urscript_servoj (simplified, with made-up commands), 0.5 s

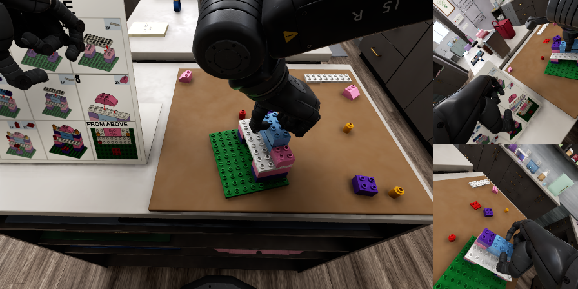R joints 145 12 -118 109 -68 97 -24, 428 -94 94, 3 3 -100, 26 -97 -2, 16, tips 18 25 107, 20 67 107, 6 45 64, -10 43 56, -22 42 51. L joints 131 64 -75 121 100 -90 42, 407 223 222, 1 0 -100, -94 34 -1, 21, tips 16 -22 107, 17 -72 108, 7 -44 74, -10 -41 66, -21 -39 59. Torso joints 166. Base. Head 2 42. Camera 167 5 387, 60 2 -80, 3 -100 0
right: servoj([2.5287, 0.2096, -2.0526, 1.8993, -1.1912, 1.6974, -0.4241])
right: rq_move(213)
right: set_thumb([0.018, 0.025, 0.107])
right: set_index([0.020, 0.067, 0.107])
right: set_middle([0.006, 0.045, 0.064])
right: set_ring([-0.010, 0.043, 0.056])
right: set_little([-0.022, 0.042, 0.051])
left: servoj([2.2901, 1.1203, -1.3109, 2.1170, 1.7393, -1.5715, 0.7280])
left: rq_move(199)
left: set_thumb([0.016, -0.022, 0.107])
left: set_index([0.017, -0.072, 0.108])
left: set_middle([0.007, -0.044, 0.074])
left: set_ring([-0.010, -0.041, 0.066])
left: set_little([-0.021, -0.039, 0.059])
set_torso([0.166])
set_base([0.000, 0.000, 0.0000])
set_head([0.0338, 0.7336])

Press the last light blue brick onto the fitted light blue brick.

right: servoj([2.4986, 0.1992, -2.0699, 1.9174, -1.2183, 1.6684, -0.3992])
right: rq_move(253)
right: set_thumb([0.020, 0.050, 0.095])
right: set_index([0.022, 0.044, 0.094])
right: set_middle([0.006, 0.045, 0.062])
right: set_ring([-0.010, 0.043, 0.055])
right: set_little([-0.021, 0.041, 0.052])
left: servoj([2.2919, 1.1173, -1.3102, 2.1133, 1.7401, -1.5734, 0.7275])
left: rq_move(198)
left: set_thumb([0.017, -0.022, 0.107])
set_torso([0.165])
set_base([0.000, 0.000, -0.0001])
set_head([0.0352, 0.7338])
